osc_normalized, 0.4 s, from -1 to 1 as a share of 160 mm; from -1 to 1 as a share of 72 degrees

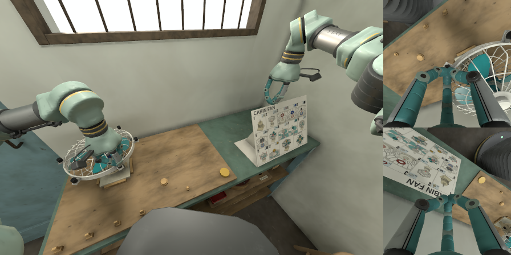R 639 -263 336, 0 0 -100, -50 86 0, 0, tips 0 -6 146, 7 5 147, -6 6 147. L 339 308 212, 0 0 -100, -51 86 0, 0, tips 0 6 145, 5 -3 145, -6 -3 146. Base. Camera 110 12 596, 76 10 -64, 13 -99 0

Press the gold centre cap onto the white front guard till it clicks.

[0.000, 0.002, -0.001, 0.000, 0.000, 0.000, 1.00, 0.000, 0.000, 0.000, 0.000, 0.000, 0.000, 0.000, 0.000, 0.000, 0.117, -0.382, 0.057, -0.001, 0.001, -0.072, -0.07, 0.000, 0.326, 0.061, 0.338, -0.194, 0.094, -0.336, -0.191, 0.096, 0.000, 0.000, 0.000]
